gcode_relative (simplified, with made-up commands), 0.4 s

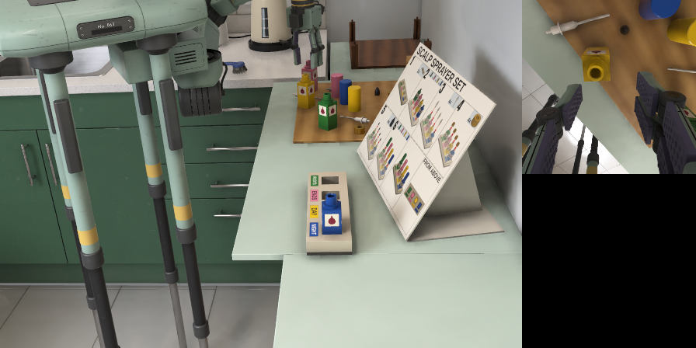R 553 23 1053, 2 -2 -100, 45 -89 3, 54. Base. Camera -245 -1577 1585, 33 83 -44, 91 -40 -7

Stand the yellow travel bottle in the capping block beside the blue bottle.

G91 G1 X2.1 Y9.5 Z-19.8 A0.1 B0.9 C0.7 S53.5
